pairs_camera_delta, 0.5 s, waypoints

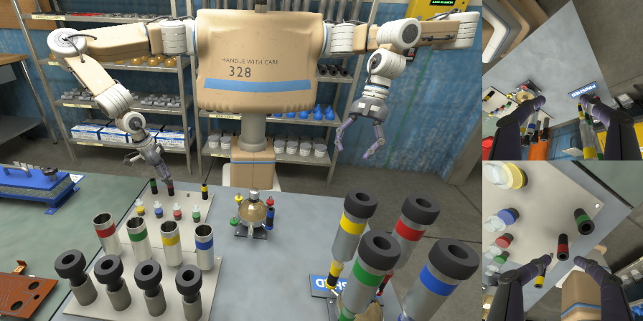R -251 62 889, 30 74 61, -34 -51 79, 35, tips 0 -26 146, 0 26 147. L 315 -26 721, -24 93 27, 79 34 -51, 54, tips 0 36 146, 0 -35 147. Base. Camera 1357, 3 -84 -54

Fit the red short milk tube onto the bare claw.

R: position x=+0 y=+16 z=+10 grip=-16 thumb thumb_x=+0 thumb_y=+8 thumb_z=+0 index index_x=+0 index_y=-9 index_z=+0 | L: position x=+0 y=+0 z=+0 grip=+1 thumb thumb_x=+0 thumb_y=+1 thumb_z=+0 index index_x=+0 index_y=+0 index_z=+0 | base forward=+0 left=+0 turn_left=+0.0
